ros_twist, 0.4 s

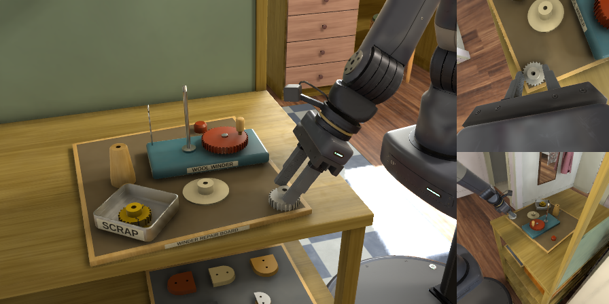R 498 76 40, 54 -14 -83, -24 -97 1, 41. Base. Camera 846 663 499, -34 -80 -50, -92 40 -2

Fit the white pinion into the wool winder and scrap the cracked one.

twist: {linear: {x: 0.001, y: 0.001, z: 0.001}, angular: {x: 0.00, y: 0.00, z: 0.00}}
gripper: {position: 0.017}
cmd_vel: {linear: {x: 0.000, y: 0.000}, angular: {z: 0.000}}
